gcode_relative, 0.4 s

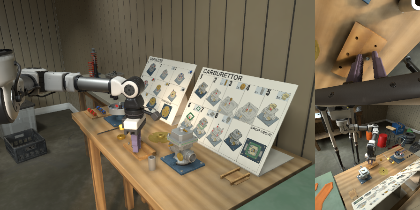R 629 133 30, 0 1 -100, -63 -78 -1, 20. Base. Camera 341 -644 462, 41 85 -32, 90 -44 -3

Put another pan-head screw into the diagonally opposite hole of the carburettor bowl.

G91 G1 X0.0 Y-0.2 Z-0.5 A0.0 B0.0 C0.0 S0.0
